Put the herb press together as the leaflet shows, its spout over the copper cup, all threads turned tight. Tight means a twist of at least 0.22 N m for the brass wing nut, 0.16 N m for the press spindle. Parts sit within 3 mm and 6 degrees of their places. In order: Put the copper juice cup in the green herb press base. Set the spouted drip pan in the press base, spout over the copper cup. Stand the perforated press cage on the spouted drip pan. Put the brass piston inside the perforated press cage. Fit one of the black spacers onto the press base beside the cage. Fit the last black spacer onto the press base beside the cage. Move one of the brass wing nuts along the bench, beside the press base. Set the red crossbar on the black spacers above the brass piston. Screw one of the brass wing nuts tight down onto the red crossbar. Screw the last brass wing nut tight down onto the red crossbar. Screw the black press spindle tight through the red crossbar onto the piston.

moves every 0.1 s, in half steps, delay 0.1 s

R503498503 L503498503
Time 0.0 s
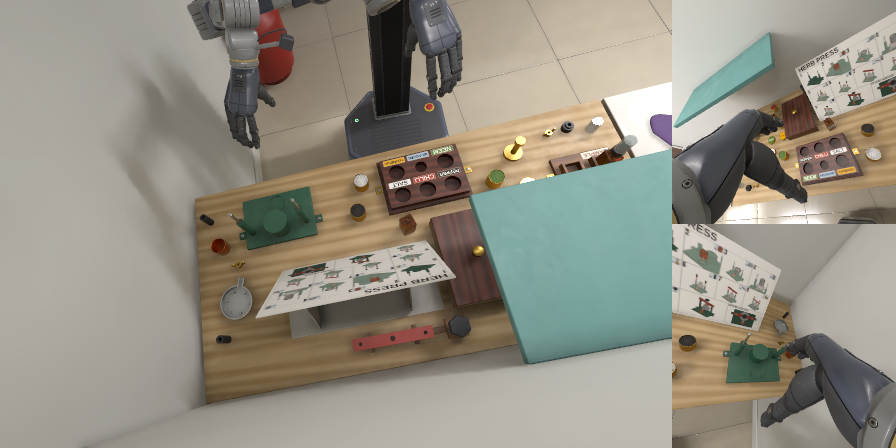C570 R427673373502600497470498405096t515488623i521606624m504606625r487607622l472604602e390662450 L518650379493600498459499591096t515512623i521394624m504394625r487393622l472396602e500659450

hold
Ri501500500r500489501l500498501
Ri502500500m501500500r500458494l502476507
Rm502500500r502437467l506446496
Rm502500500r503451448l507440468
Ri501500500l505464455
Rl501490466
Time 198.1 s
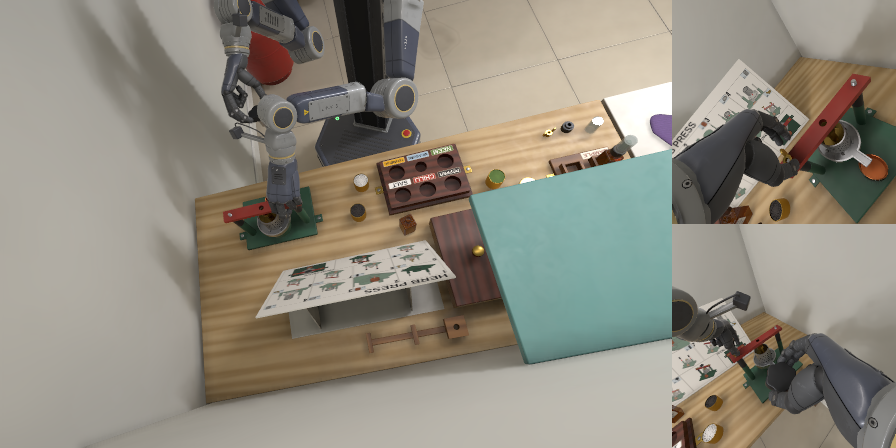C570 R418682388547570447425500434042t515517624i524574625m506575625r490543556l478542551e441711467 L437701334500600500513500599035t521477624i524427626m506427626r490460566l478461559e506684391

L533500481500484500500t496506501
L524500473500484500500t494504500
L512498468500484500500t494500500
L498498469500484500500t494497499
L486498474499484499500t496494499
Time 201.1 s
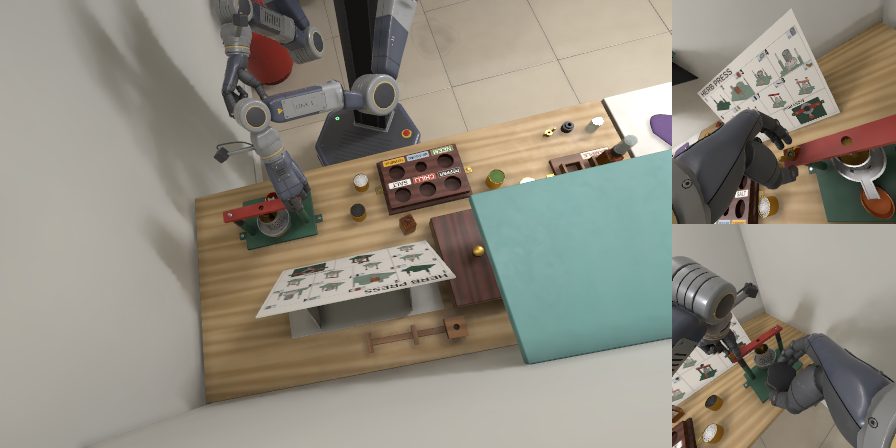C570 R418682388547570447425500434042t515518624i524574625m506575626r490543556l478542551e441711467 L438702336500600500457500590030t514482624i524437626m506437625r490460566l478461559e493679391

L500498503500522500500i500506500m500505500
L501498501500562500500i500506500m500505500
L503500503500588500500i500506500m500505500
L503500503500596500500i500507500m500505500e576526499
L502500504501596501500i500502499m500506500
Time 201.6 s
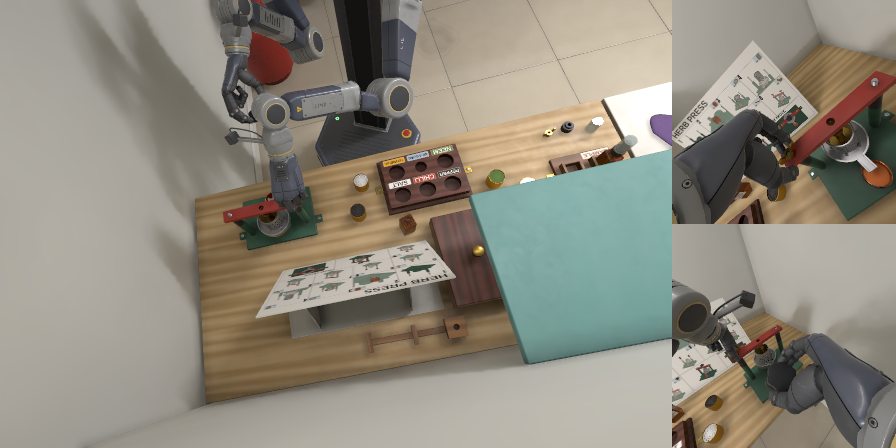C570 R418682388547570447425500433042t515518624i524574625m506575626r490543556l478542551e441711467 L438702335501600500514500599023t515481624i525442627m506444626r490460566l478461559e506685391

L500500506501596501500t500496500i499504498m500503500
L497500506501598501500t500489499i498510497m500502498r500500499
L497500506501598501500t501479495i497517494m500506495r500500497l501500498
L499498507500576503500t503472491i495522492m499510493
L502498510499536501500t503476491i494522491m499510494r500500497l501500497
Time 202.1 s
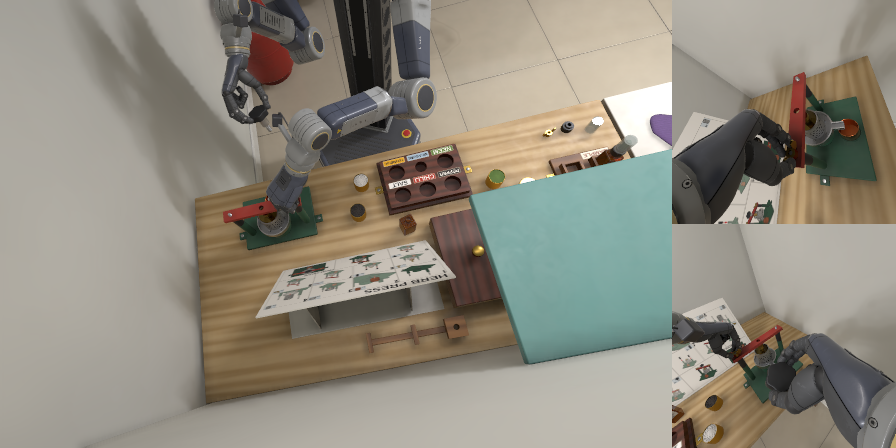C570 R418682388547571447425500434042t515518624i524574625m506575626r490543556l478542551e441711467 L437702335500600500584500554006t516469623i525443627m505453621r490460564l479461558e516684390

L502498510500510500500t502476491i494524490m500507497r500500497
Li492526490m500506499r500500497l501500498
L499498510m500507498r500500497l500500498
Lm498508496r500500497l500500498
Lt503476491i492523491l500500498
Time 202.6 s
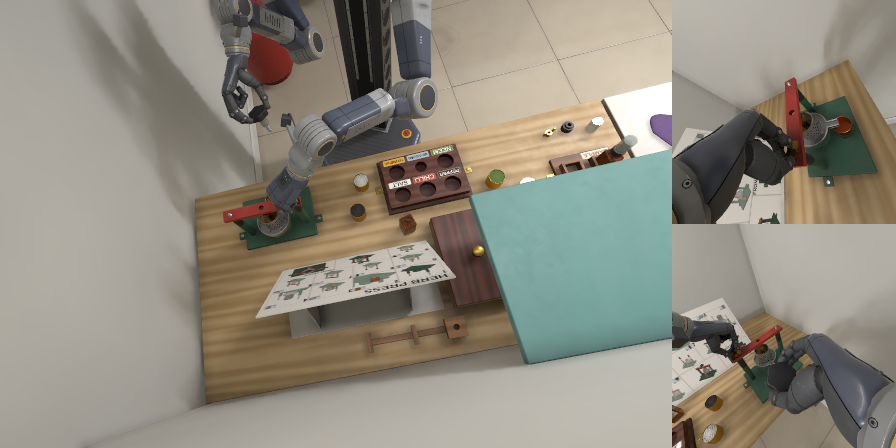C570 R418682388547571447425500434042t515518624i524574625m506575626r490543556l478542551e441711467 L437702335499600499586501551002t515468623i527445627m505457621r490460560l479461554e516684390

L501500511503498500500t502488496i496511496m500503498r500500499l500500499e503494497
L501500511503492500500t500499500i500499500m499500500r500500501l500500501
L502500510501484499500t500501500i501498500m500498500
L499500510501478499500t500503500i500498500m500497500
L499502510503470500500t501504500i499498500m500497500r500500501
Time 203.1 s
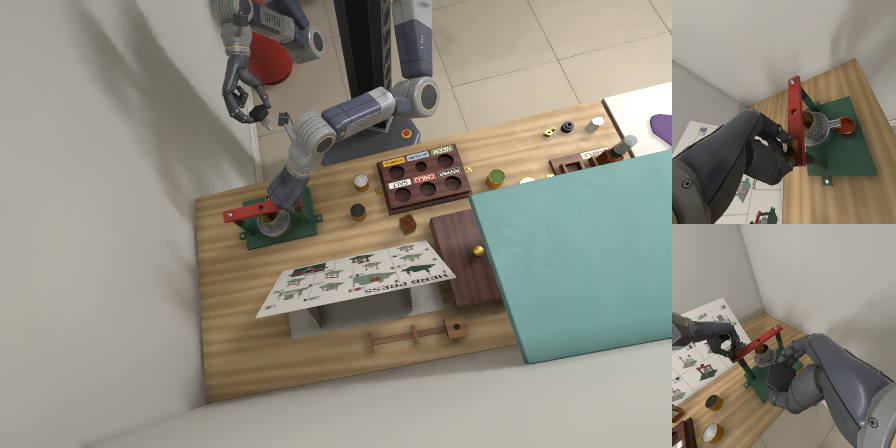C570 R419682388547570447425500433042t515518624i524574625m506575626r490543556l478542551e441711467 L438702335500600499582501558006t515469623i527441628m505453622r490460560l479461554e517684390

L499502507503464500500t500508500i499492499m500488501r500500502l501500502
L497502506501468499500t500508501i498490497m501485501l501501502
Lt500504501i497490497m501481502r500500502l500501502
Lt500499501i498496499m501486502r500500502l500500502
Lt500497501i499500501m500495502r500500502l500500502
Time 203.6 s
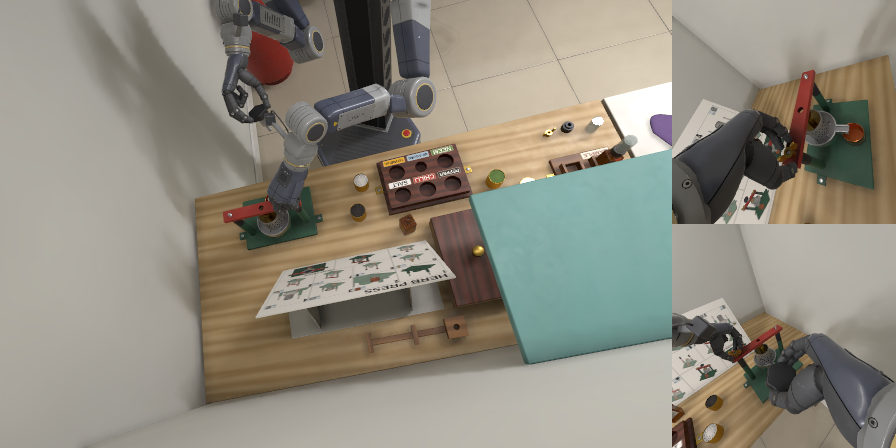C570 R418682388547570447425500434042t515518624i524574625m506575626r490543556l478542551e441711467 L437702336500600500567500574031t515477624i524430625m506432624r491460563l479461557e515686391

Lr500500502
Li500502500r500500502l500500502
L500492503m500501500
L500470503
L506448505500498500500
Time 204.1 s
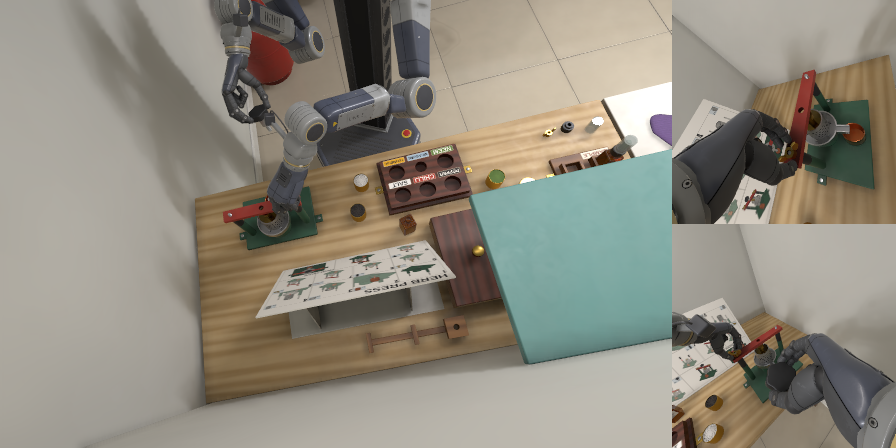C570 R418682388547570447425500434042t515518624i524574625m506575626r490543556l478542551e441711467 L437699336500600500567500574027t515474625i524432625m506432625r491460565l479461560e515684390

L535452515500494500500
L567468525500490500500
L589486529501486501500
L598494531501484501500e560530526
L601498534501482499500
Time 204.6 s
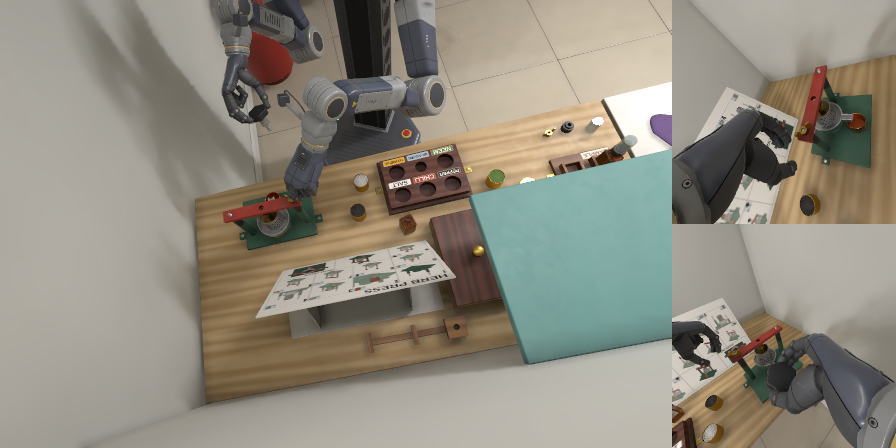C570 R418682388547570447425500433042t515518624i524574625m506575626r490543556l478542551e441711467 L456692342499600500558501581027t515474625i524432625m506432625r491460565l479461560e525688393

L600500535501484499500
L600500535501484499500
L601500534501484499500
L601500534501482499500
L601502534500482500500
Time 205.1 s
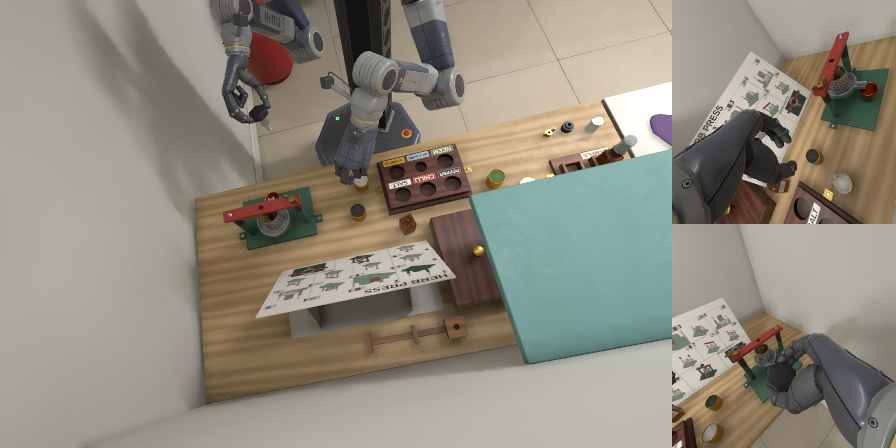C570 R419682388547570447425500433042t515518624i524574625m506575626r490543556l478542551e441711467 L484692351499600500544500590027t515474625i524432625m506432625r491460565l479461560e538698406

L600504535500482500500e538526553
L600506535501482499500e534522555
L600510535501480499500
L598514534501478499500
L597520533501478499500
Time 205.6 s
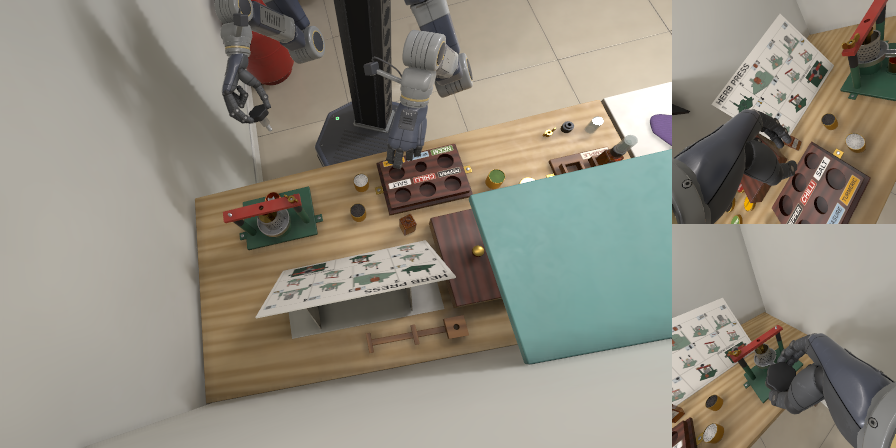C570 R419682388547570447425500433042t515518624i524574625m506575626r490543556l478542551e441711467 L512695360499600500526500596027t515474625i524432625m506432625r491460565l479461560e545705423

L597524533501476499500
L597528533501474499500
L594530533499474499500
L592532532499472499500
L591532533501472499500
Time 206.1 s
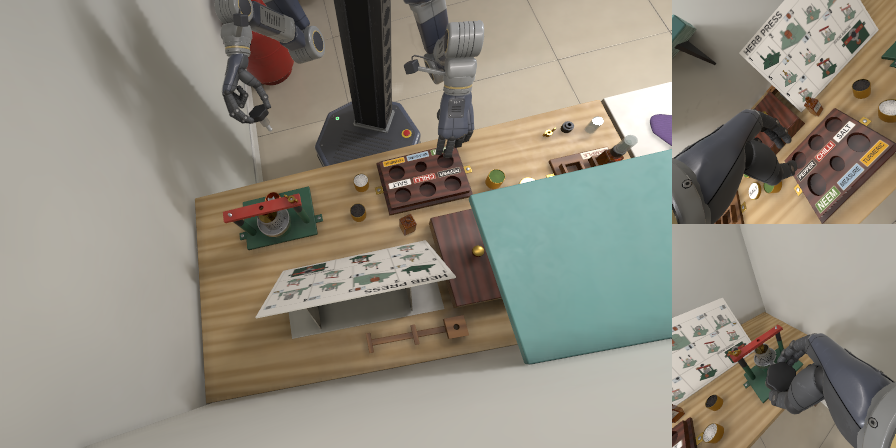C570 R419682388547571447425500433042t515518624i524574625m506575626r490543556l478542551e441711467 L539703369499600499502501600027t515474625i524432625m506432625r491460565l479461560e539713441

L592532532501472499500
L592534532501472499500
L594534533500474500500
L594532533499474499500
L592532532500472497500
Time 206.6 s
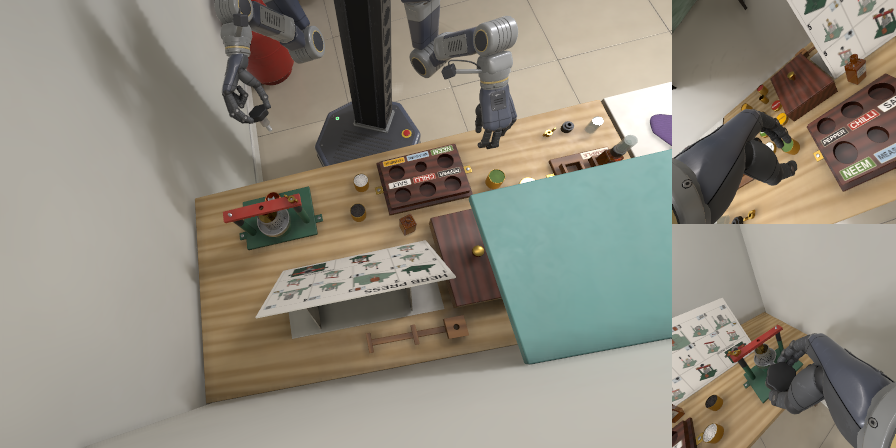C570 R419682388547571447425500433042t515518624i524574625m506575626r490543556l478542551e441711467 L565713377499600499476500597027t515474625i524432625m506432625r491460565l479461560e532716448

L592534532501472499500
L592534532500472500500
L594532533500472500500e498500493
L593532534501472499500e504500490
L591534533500472497500e511498491
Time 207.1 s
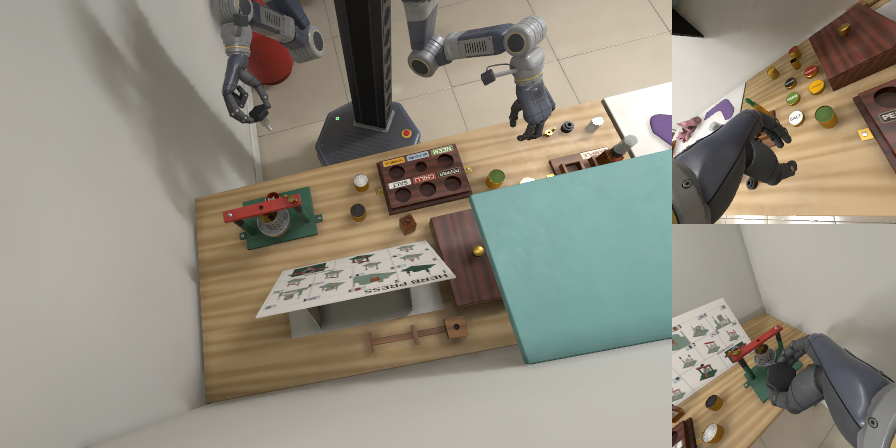C570 R419682388547570447425500433042t515518624i524574625m506575626r490543556l478542551e441711467 L591722386499600500451499587027t515474625i524432625m506432625r491460565l479461560e532715448

L592532532500472497500e515498489
L587530529499474499500e519494488
L574526526500478500500
L561520522501482499500
L542512516500488497500
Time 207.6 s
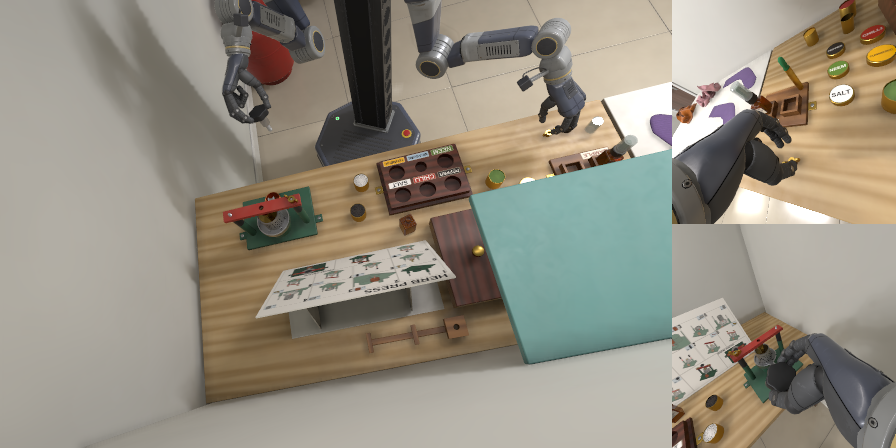C570 R419682388547571447425500433042t515518624i524574625m506575626r490543556l478542551e441711467 L614731393499600500432499573027t515474625i524432625m506432625r491460565l479461560e538714445

L523506510499492499500
L510502507
L504500504
hold
L500498503500498500500
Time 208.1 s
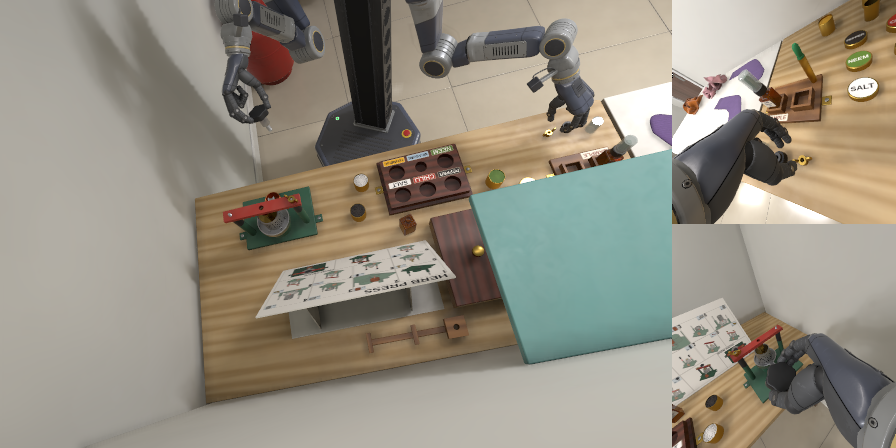C570 R419682388547571447425500434042t515518624i524574625m506575626r490543556l478542551e441711467 L618732394500600500430500571027t515474625i524432625m506432625r491460565l479461560e539714445

hold
L499498501
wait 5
L496498502
hold
hold
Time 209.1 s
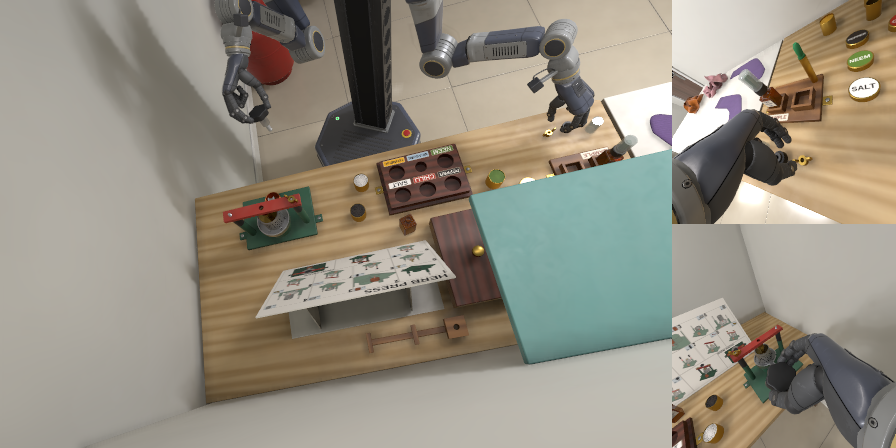C570 R419682388547571447425500434042t515518624i524574625m506575626r490543556l478542551e441711467 L617732394499600500429500570027t515474625i524432625m506432625r491460565l479461560e539714445

hold
L497524506t500504500i500496500m500496500
L495548509500502497500
L496552507
L499544504
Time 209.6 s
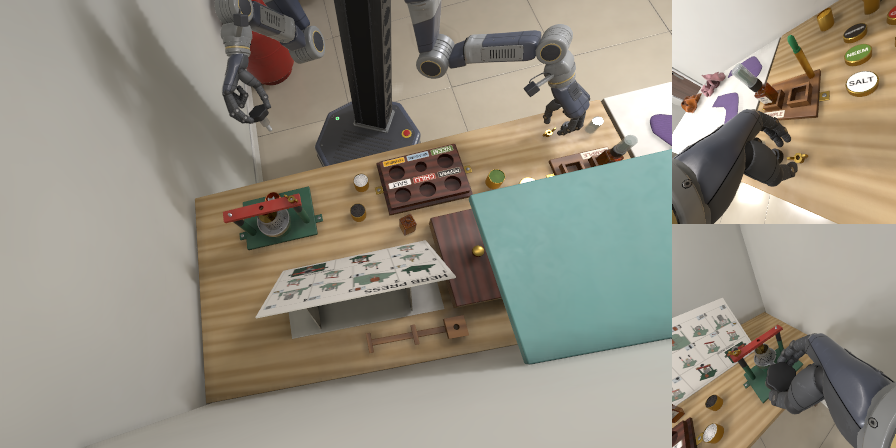C570 R419682388547571447425500434042t515518624i524574625m506575626r490543556l478542551e441711467 L617738395500600500429500571033t515477625i524429625m506429625r491460565l479461560e536715446

L497532503i500499500
L499518501
L499508501
L500504503
hold
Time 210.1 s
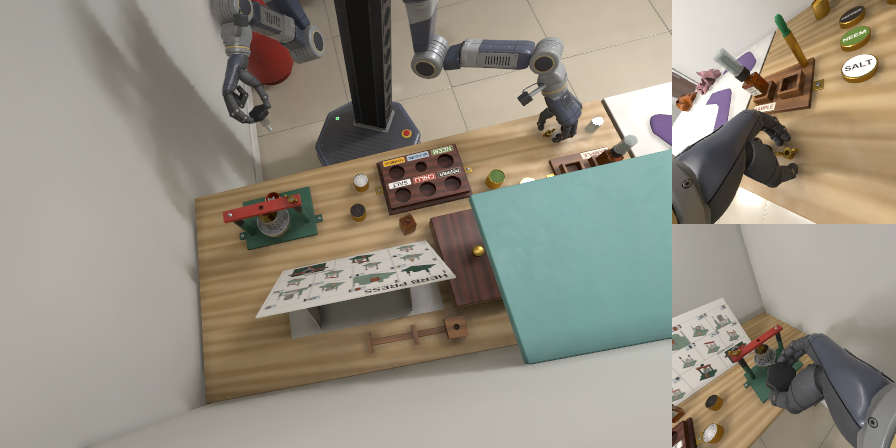C570 R419682388547571447425500434042t515518624i524574625m506575626r490543556l478542551e441711467 L617745395501600500430501571035t515478625i524428625m506428625r491460565l479461560e533715447

hold
hold
Lt500494500i500505500m500505500
hold
Li500505500m500505500
Lt500493499i500505500m500505500
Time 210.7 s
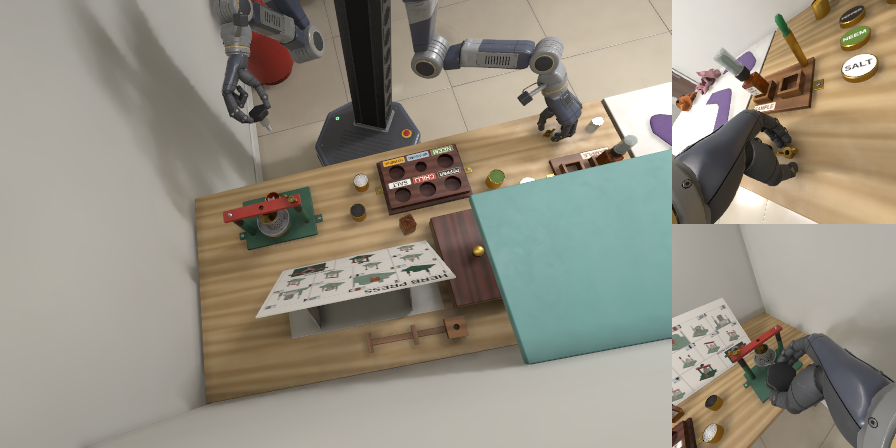C570 R418682388547570447425500434042t515518624i524574625m506575626r490543556l478542551e441711467 L617745395501600500430500571028t515476625i524433625m506433625r491460565l479461560e533715447

R500498503 Li500505500m500505500
Lt500494500i500505500m500505500
L499502501t500495500i500505500m500505500
Lt500494500i500505500m500505500
Lt500493500i500506500m500505500
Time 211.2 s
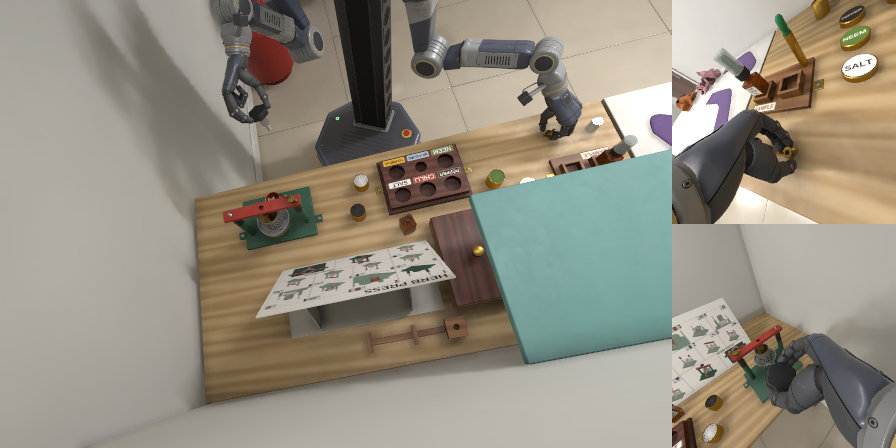C570 R418682388547570447425500434042t515518624i524574625m506575626r490543556l478542551e441711467 L617745395501600500430500571016t515471625i524440626m506440625r491460565l479461560e533715447

Lt500493500i500506500m500505500
Lt500497499i500506500m500503500
Lt500491497i499503498m500503498
Lt501483494i498505497m500506496r499499498l500499498
Lt503474491i498508496m499509495r500500497l501500497
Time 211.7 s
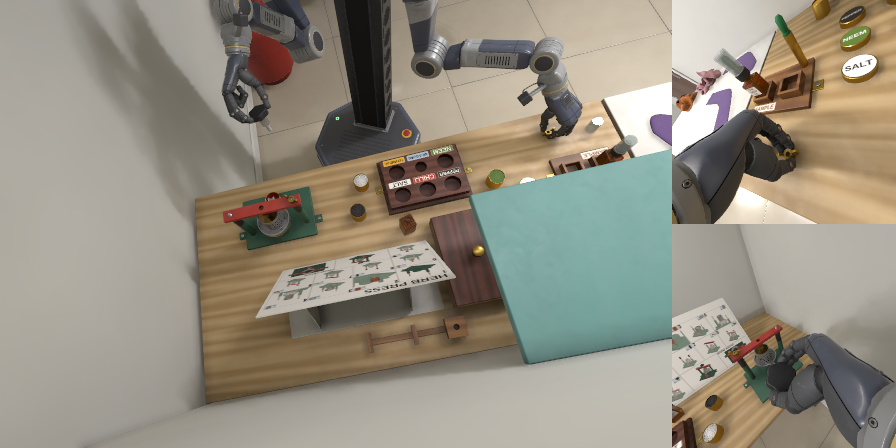C570 R418682388547570447425500434042t515518624i524574625m506575626r490543556l478542551e441711467 L617745395501600500430500571009t515469625i524444625m506444625r490460565l478461559e533715447

Li498510496r500500497l501499497
Lm499510495r500500497l501499497
Rm499489497 Lr500500497
Lr500500497l500500498
hold
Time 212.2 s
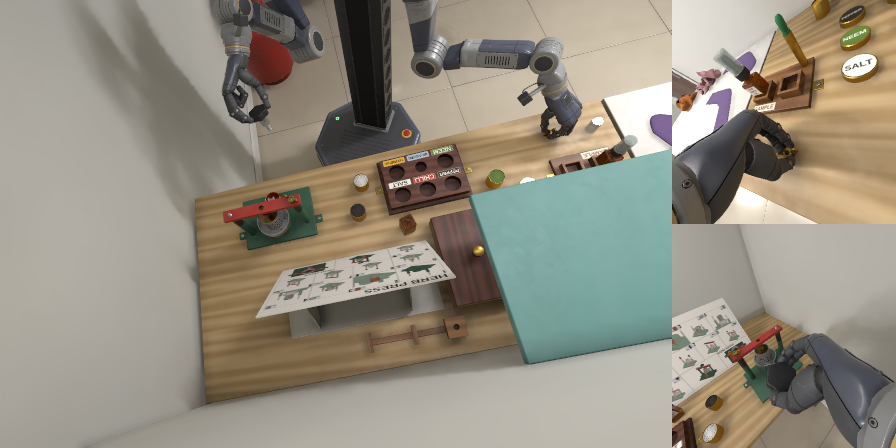C570 R419682388547570447425500434042t515518624i524574625m505575626r490543556l478542551e441711467 L617746395501600500430500571008t515467625i524444625m506444625r490460560l479460555e533715447

L499488501r500499497l500500498
L496462502
L477444496t501484495i498508497m500507497l500499498
L443448486500502500500r499499499
L415460481500504500500t501483494m500508496
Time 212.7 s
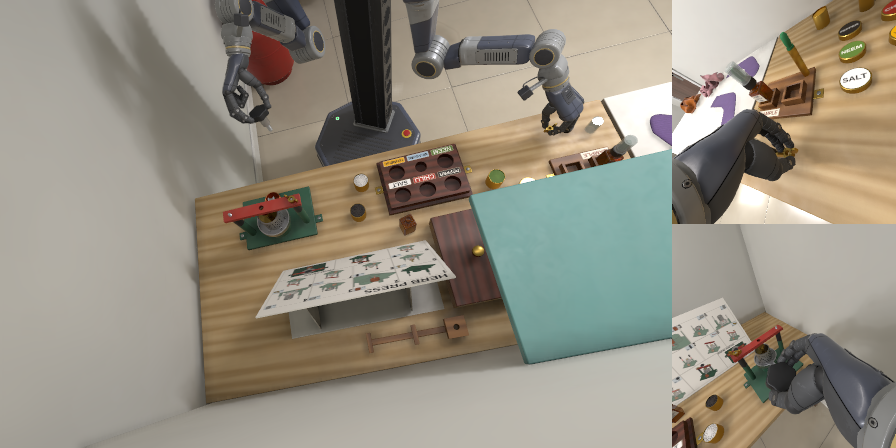C570 R419682388547571447425500434042t515518624i524574625m505575626r490543556l478542551e441711467 L611736393501600500430501571008t515467625i524444625m506443625r490459557l478459552e532716447

L405468477500504500500r500499499l500499499
Rt501521496 L404472476499504501500t502480494i498509497m499509496r500499499
L404474476500504503500t502478492i498510496m499510495r500498499
L404474476501504501500t502477492i497511496
L404474476500504500500t502478492
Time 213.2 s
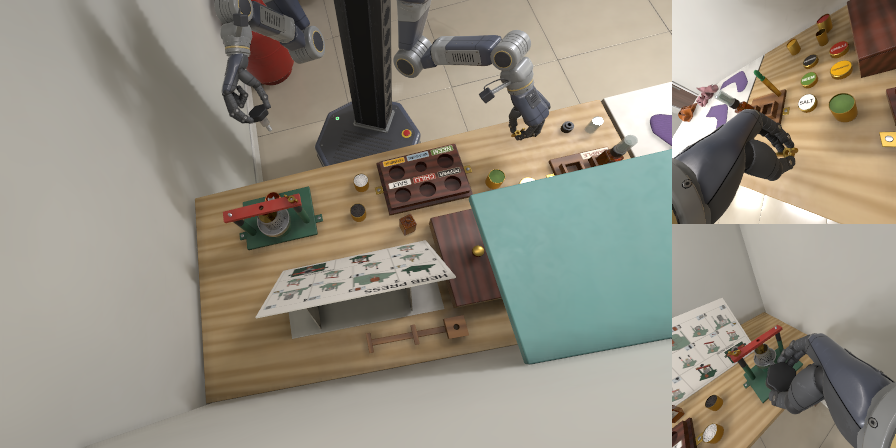C570 R419682388547571447425500434042t515518624i524574625m505575626r490543556l478542551e441711467 L584729386501600500433500574008t515467625i524444625m506443625r490457556l478458551e520717452

L402474474499504501500
L404474476500504503500
L404474476500506500500
L404474476500506500500
L404472476
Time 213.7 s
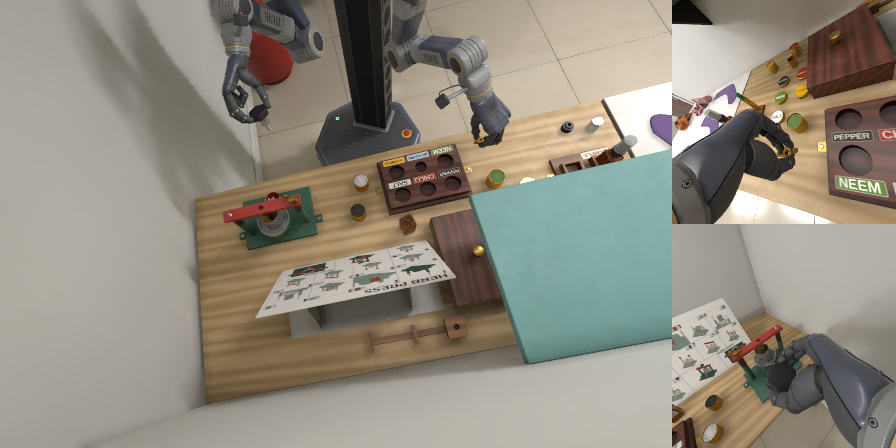C570 R419682388547571447425500434042t515518624i524574625m505575626r490543556l478542551e441711467 L557722379501600500436501577008t515467625i523444626m506443625r490457556l478458551e516717456

L404472476500504500500
L404474476500506500500
L404474476500504503500
L405474474500504503500
L405474474500504500500
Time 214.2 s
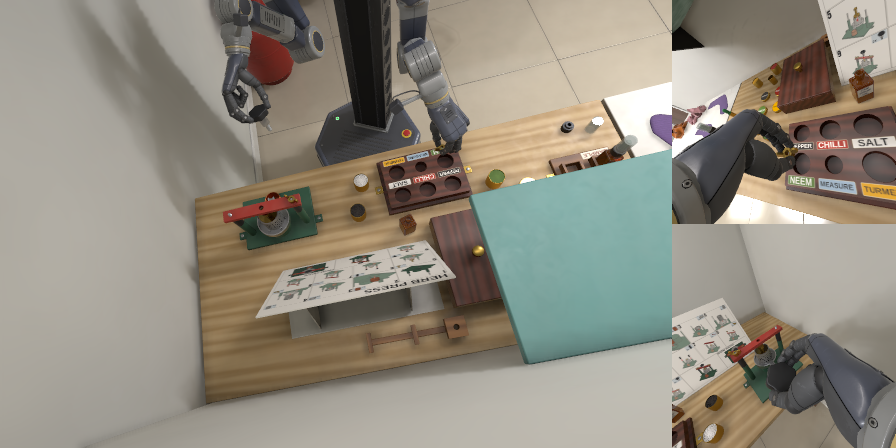C570 R419682388547570447425500434042t515518624i524574625m505575626r490543556l478542551e441711467 L530714371500600500439500579008t515467625i523444626m506443625r490457556l478458551e523717448

L404474476500504500500
L404474476501504501500
L415476478500504503500e489484426
L437480484499504501500e454492462
L451486489t501478492i498512495e437498484
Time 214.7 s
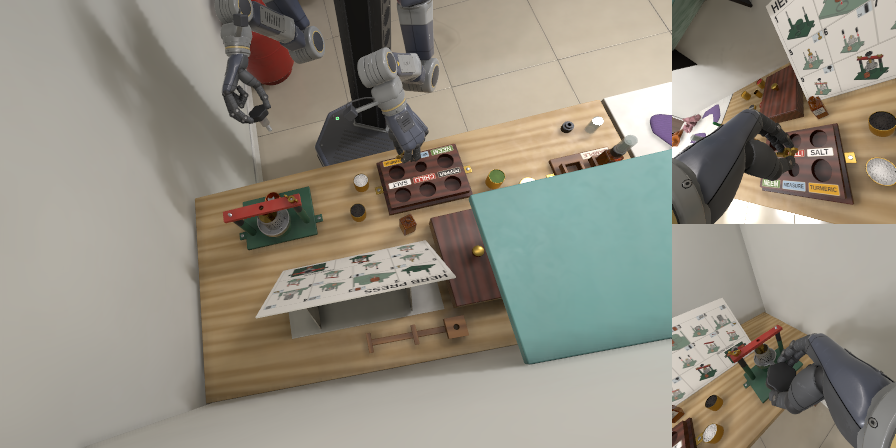C570 R419682388547571447425500434042t515518624i524574625m505575626r490543556l478542551e441711467 L508708364500600500441500581008t515467625i523444626m506443625r490457556l478458551e525714431

L454488491500502500500e437498489
L448486489500504500500e438492488
L431480484500504500500t501482494i498509496m500509496e427486483
L414476479500504500500t501485495i499508497m500508496e418478478
L402476477500506500500e421472475
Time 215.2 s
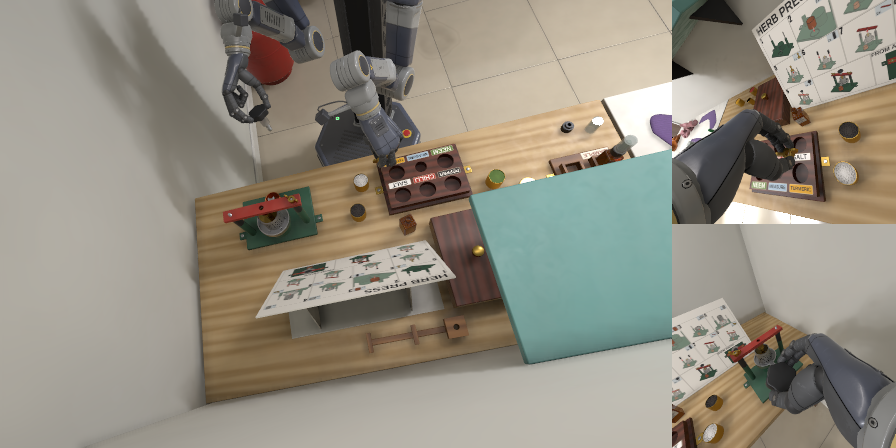C570 R419682388547571447425500434042t515518624i524574625m505575626r490543556l478542551e441711467 L490704359500600500444500583008t515467625i524444625m506443625r490457556l478458551e502710425

L401474476e430468473
L404472476499504501500t501483494e435464474
L407472476499504501500t501481494i497509497m499509496e428458484
L407472476499504501500t502479492i497510496m499510495e418454496
Rt500522496m501489497 L404472476499506501500t502478492e418448502
